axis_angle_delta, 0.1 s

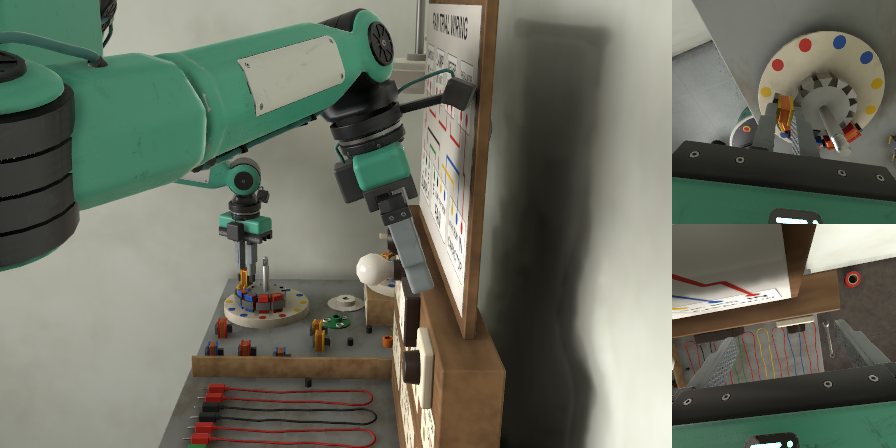R 573 -246 410, 35 0 -94, 0 -100 0, 110. L 290 562 87, 0 0 -100, 87 -50 -1, 17. Base. Camera 502 -928 653, -1 96 -30, 100 1 1

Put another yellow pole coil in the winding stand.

right position: 0.0 0.0 0.0
left position: 0.0 0.0 -0.2; gripper: 0.7
base: 0.0 0.0 0.0
